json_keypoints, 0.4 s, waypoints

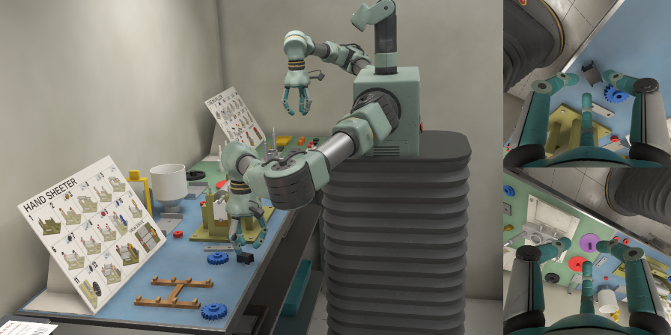R 345 -357 270, -1 0 -100, 7 100 0, 40, tips 0 -36 147, 21 12 147, -21 13 146. L 374 318 48, 0 -1 -100, 31 95 -1, 40, tips 0 36 146, 20 -12 147, -21 -12 147. Base. Camera -42 1666 669, 26 -92 -28, -96 -26 -7
{"right": {"points": [345.8, -357.6, 389.8, 342.9, -387.5, 269.7, 347.2, -327.1, 269.9], "thumb": [0.0, -35.8, 146.6], "index": [21.1, 12.2, 146.5], "middle": [-21.2, 12.5, 146.3]}, "left": {"points": [373.9, 318.9, 167.6, 383.2, 346.5, 47.4, 364.6, 289.7, 47.8], "thumb": [0.0, 36.0, 146.5], "index": [20.3, -11.8, 146.6], "middle": [-20.7, -12.4, 147.0]}, "base": [0.0, 0.0, 0.000]}

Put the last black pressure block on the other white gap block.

{"right": {"points": [345.6, -357.7, 389.8, 342.7, -388.0, 269.8, 347.0, -326.8, 269.9], "thumb": [0.0, -35.5, 146.5], "index": [21.0, 12.1, 146.6], "middle": [-21.1, 12.4, 146.4]}, "left": {"points": [373.7, 318.9, 153.6, 383.5, 346.4, 33.5, 364.4, 289.8, 33.8], "thumb": [0.0, 36.1, 146.6], "index": [20.5, -12.1, 147.0], "middle": [-20.4, -12.4, 147.0]}, "base": [0.4, 0.7, -0.001]}
